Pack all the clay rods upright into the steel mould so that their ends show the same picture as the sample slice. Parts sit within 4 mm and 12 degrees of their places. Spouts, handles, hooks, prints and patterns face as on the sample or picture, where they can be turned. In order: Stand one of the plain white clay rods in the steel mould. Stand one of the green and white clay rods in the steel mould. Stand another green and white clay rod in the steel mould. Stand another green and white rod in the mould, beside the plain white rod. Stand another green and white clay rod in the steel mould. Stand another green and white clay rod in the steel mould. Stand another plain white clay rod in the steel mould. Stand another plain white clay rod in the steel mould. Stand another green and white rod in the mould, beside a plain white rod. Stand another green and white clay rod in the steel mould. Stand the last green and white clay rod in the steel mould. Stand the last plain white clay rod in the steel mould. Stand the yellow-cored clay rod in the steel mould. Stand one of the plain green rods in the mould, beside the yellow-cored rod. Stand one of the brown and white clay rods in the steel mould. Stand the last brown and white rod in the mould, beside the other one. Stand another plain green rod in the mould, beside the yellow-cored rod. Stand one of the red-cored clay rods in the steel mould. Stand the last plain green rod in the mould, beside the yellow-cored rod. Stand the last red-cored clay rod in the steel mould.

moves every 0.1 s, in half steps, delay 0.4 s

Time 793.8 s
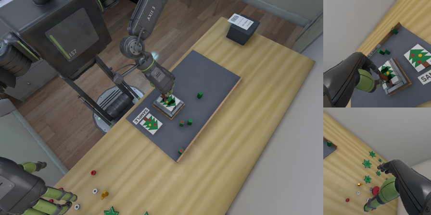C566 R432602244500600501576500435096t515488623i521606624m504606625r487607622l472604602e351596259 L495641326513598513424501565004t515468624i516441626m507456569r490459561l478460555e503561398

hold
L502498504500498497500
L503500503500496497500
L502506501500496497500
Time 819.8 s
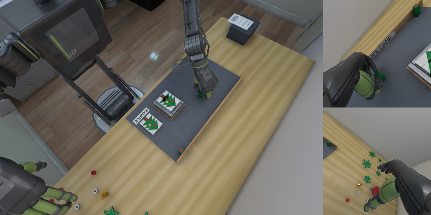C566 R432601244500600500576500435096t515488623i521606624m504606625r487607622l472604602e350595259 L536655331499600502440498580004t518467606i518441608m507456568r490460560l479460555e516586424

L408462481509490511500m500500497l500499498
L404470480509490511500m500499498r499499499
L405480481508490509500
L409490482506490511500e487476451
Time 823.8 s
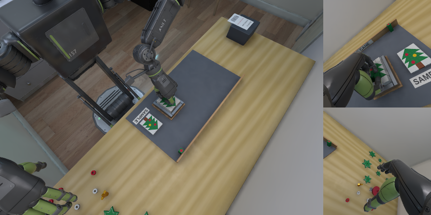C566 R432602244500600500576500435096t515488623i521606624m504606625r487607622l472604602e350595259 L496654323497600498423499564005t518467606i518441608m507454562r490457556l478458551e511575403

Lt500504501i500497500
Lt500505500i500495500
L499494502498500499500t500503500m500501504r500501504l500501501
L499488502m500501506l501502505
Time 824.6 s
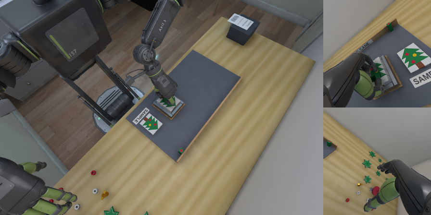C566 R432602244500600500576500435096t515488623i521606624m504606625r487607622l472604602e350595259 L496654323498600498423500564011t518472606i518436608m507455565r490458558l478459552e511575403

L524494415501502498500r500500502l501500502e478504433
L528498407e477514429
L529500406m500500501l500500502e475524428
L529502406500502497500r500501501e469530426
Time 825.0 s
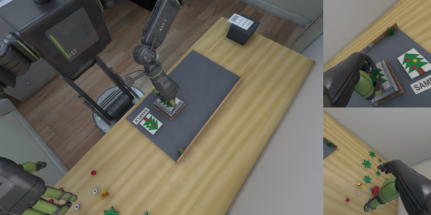C566 R432602244500600500576500435096t515488623i521606624m504606625r487607622l472604602e351596259 L498651314498600498423500564011t518472607i517435608m507456573r490459564l478460557e509575397

L529504406e464534426
L526506409e458538424
L527508415l501501501
L522508429498502496500
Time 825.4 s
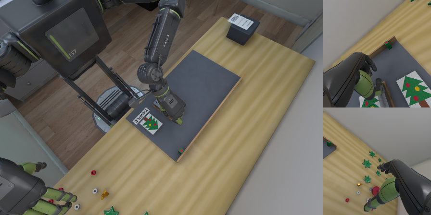C566 R432602244500600500576500435096t515488623i521606624m504606625r487607622l472604602e350595259 L504652295499600500424499565011t518472607i517435608m507457574r490459565l478460559e503579381

L516508448
L511506469500502497500e475542468
L507506485
L504504498
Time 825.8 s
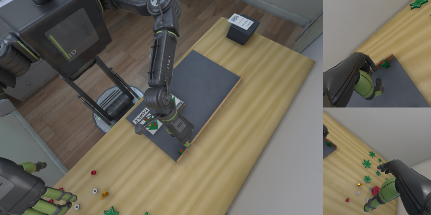C566 R432602244500600500576500435096t515488623i521606624m504606625r487607622l472604602e351595259 L510654274500600500425500566011t518472607i517435608m507457574r490460566l479461560e494587366

hold
hold
L500498503
hold
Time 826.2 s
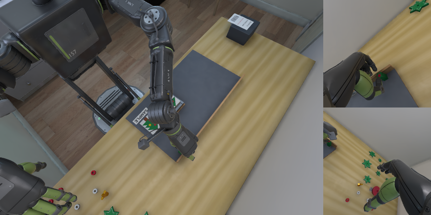C566 R432602244500600500576500435096t515488623i521606624m504606625r487607622l472604602e351595259 L511655269501600501426500567011t518472607i517435608m507457574r490460566l479461560e491593362

hold
L499502502
L498508499498502499500e497518497
L500508500e498520496
L500506503e500520500
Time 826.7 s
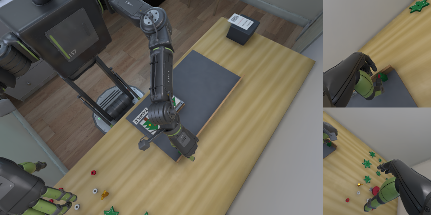C566 R432602244500600500576500435096t515488623i521606624m504606625r487607622l472604602e351595259 L511655269501600501426500567011t518472607i517435608m507457574r490460566l479461560e491593362

L499502504e498510496
L499500504
hold
hold
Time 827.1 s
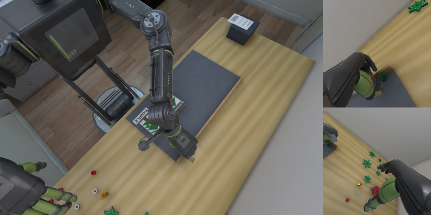C566 R432602244500600501576500435096t515488623i521606624m504606625r487607622l472604602e351595259 L512657268501600500426501567011t518472607i517435608m507457574r490460566l479461560e491596362

hold
hold
hold
L499496504
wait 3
L497500503t500495500i501505500
L497504503
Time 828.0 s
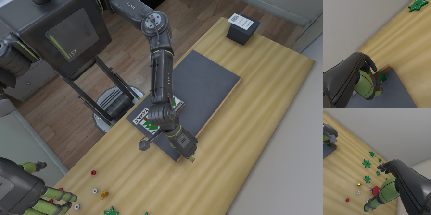C566 R432602244500600500576500435096t515488623i521606624m504606625r487607622l472604602e351595259 L511657269501600500426501567011t518472607i517435608m507457574r490460566l479461560e491596362

Li501505500e498514496
Li500505500
Li500501500
Lt500500499i500502499r500499499l500500499
Lt500497497i501504497m500500497r500500497l500500497
Ll501500497
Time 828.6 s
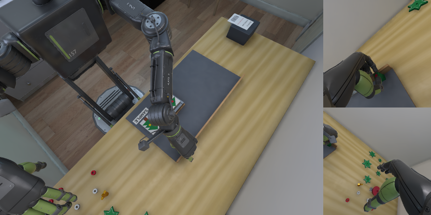C566 R432602244500600500576500435096t515488623i521606624m504606625r487607622l472604602e351595259 L511658268501600500426501567004t518467607i518440608m507457574r490460566l479461560e491598362

L499494504t500495498i501506498m500500497r500500497
L499490504t500496498m500500497r500500497l501499497
L500484503503500500500m500500497r500500497e494506492
L500478503507500501500m500500497r500500497l500500498e489508488
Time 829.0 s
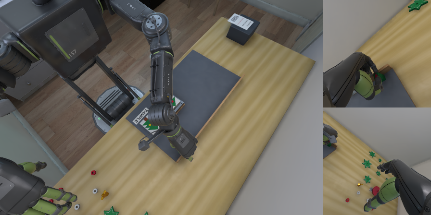C566 R432602244500600500576500435096t515488623i521606624m504606625r487607622l472604602e351595259 L511658268501600500426501567004t518467606i518441608m507456572r490460564l479461557e491598362

L495470514511500502500m500500497r500500497l500500498e494502495
L492458530511498502500e509494508
L488456556511498502500m500500497r500499498l500499498e532488530
L483458581514498502500e545478549
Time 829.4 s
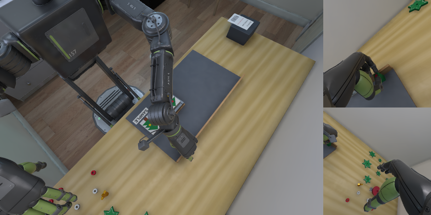C566 R432602244500600500576500435096t515488623i521606624m504606625r487607622l472604602e351596259 L511656269501600503426499567004t518467607i518441609m507456568r490460560l479461555e491598362

L479464601514498502500e551470563
L472470614513498503500m500499498r499499499l500499499
L470476620514498505500
L471484621516500503500
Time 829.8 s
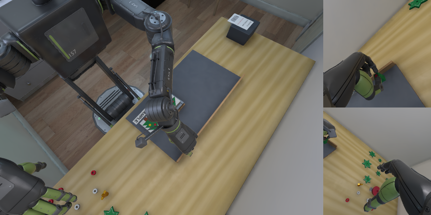C566 R432602244500600500576500435096t515488623i521606624m504606625r487607622l472604602e350595259 L509647280500599512425492566004t518467607i518441609m507456565r490460558l479460552e497595368

L475492611516500503500r500499499l500499499
L477498597516498503500e521476552
L480502578516498503500e513478537
L486506559514498505500e506486521
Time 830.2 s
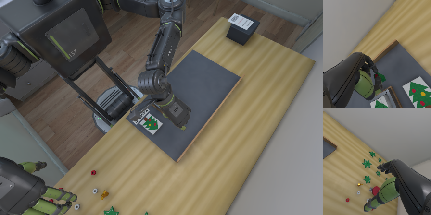C566 R432601244500600500576500435096t515488623i521606624m504606625r487607622l472604602e351595259 L503643301498598520425486564004t518467607i518441609m507455563r490459557l478459551e508590385

L491510537514498505500e502498507
L496508520511498502500
L498506509507500501500
L499502504504500501500
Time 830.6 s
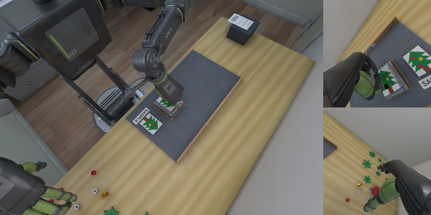C566 R431602244500600501576500435096t515488623i521606624m504606625r487607622l472604602e350596259 L499643322497595531425477562004t518467607i518441609m507455563r490458556l478458551e511587394

hold
hold
L499498502498502499500
L498500499
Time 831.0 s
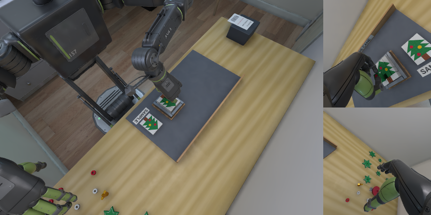C566 R432602244500600501576500435096t515488623i521606624m504606625r487607622l472604602e351596259 L498644324495593537425473560004t518467607i518441609m507455563r490458556l478458551e511587393

L498506499498502499500
L500512500
L500510500
L501502498
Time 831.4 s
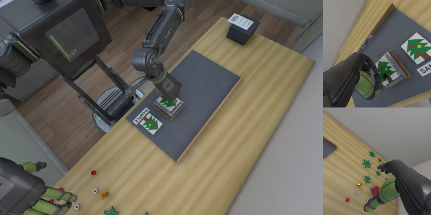C566 R432602244500600500576500435096t515488623i521606624m504606625r487607622l472604602e351596259 L498644324496593537425473560004t518467607i518441609m507455563r490458556l478458551e511587393

L501500496
L500500494497500497500
L500500503484500497500
L498500514470500498500
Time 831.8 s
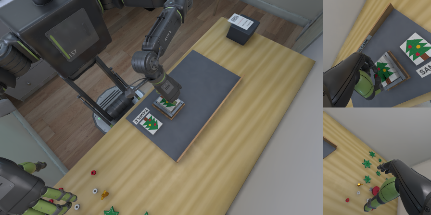C566 R432602244500600500576500435096t515488623i521606624m504606625r487607622l472604602e351596259 L498646323496593536425473561004t518467607i518441609m507455563r490458556l478458551e511588392

L500502521464500498500
L500506521463500497500
L499514520463500497500
L497522516466500500500
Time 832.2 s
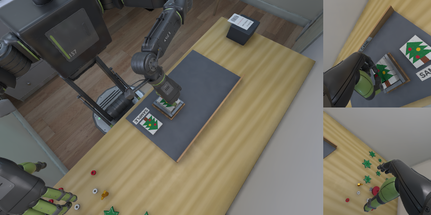C566 R431602244500600501576500435096t515488623i521606624m504606625r487607622l472604602e351596259 L498647323498597526425482563004t518467607i518441609m507455563r490458556l478458551e513590397

L498526511479500500500
L499526507e502514513
L499516502
L499504502
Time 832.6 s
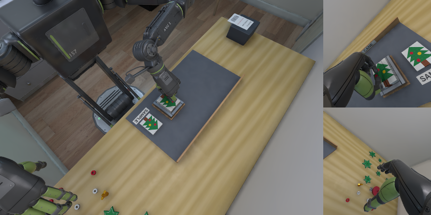C566 R432601244500600500576500435096t515488623i521606624m504606625r487607622l472604602e351596259 L498650325500600502425499566004t518467607i518441609m507455563r490458556l478458551e516596411

Lt500496498i501506496r500499499
hold
L500498503t500497498i501505497r500499500
L500500503t500499499i500501499r500500501
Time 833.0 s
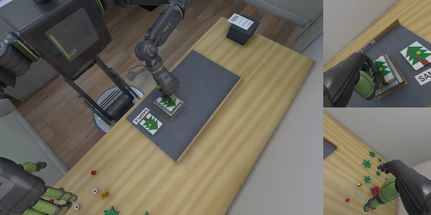C566 R432602244500600501576500435096t515488623i521606624m504606625r487607622l472604602e350595259 L498654325500600496425503566004t518467607i518441609m507455563r490458556l478458551e516598412

L500504503t500501500i500499501
Lt500504501i500496500r500501500
Lt500506501i500494500
L500496503t499513500i498483499m500501505r500502504l500502504
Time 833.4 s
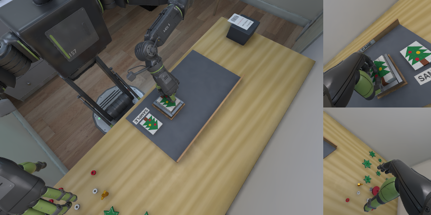C566 R432602244500600500576500435096t515488623i521606624m504606625r487607622l472604602e350595259 L498654326500600496425503566004t518468607i518441608m507455563r490457556l478458551e516598412

L500492503t498511500m500502507r500501504l500501503
L500486503t498508500m500501508l501502505
L500480503501500498500t499503499m500500506r500500505l501501503
L509466508l500500503
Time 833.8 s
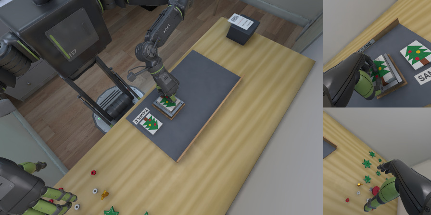C566 R432602244500600500576500435096t515488623i521606624m504606625r487607622l472604602e350595259 L498655326500600496425503566016t518475608i518433608m507456564r490459557l478459551e516598412

L515454513t500500499m499499502r500501505l500500503
L521448518502500501500i500501500r500500502l500500502
L526448522503500500500m500500501r500500501
L527450524l501500501e498468530
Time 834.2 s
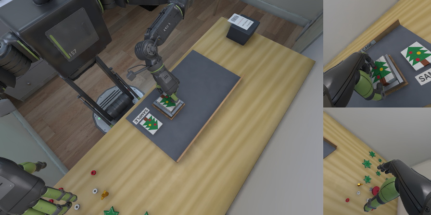C566 R432602244500600500576500435096t515488623i521606624m504606625r487607622l472604602e350595259 L498652326501600497425503566028t516483607i516423608m507457572r490459562l479460556e516596413

L530452523e496472529
L530454523503500500500
L527458524l500501501
L521474518
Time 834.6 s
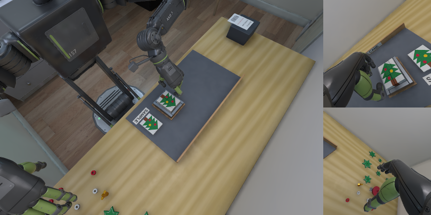C566 R432602244500600500576500435096t515488623i521606624m504606625r487607622l472604602e350596259 L503641330501600498425502566027t516483607i516424608m506456574r490460565l478460558e516590419

L511488512503500500500
L505496507
hold
hold
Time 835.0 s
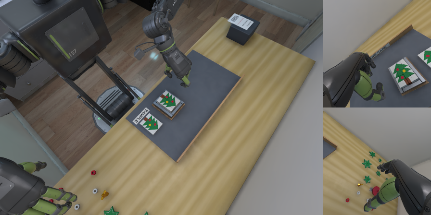C566 R432602244500600500576500435096t515488623i521606624m504606625r487607622l472604602e350595259 L510632334501600499425501566027t516483607i516424608m506457574r490460566l479461560e516587425

hold
hold
hold
hold
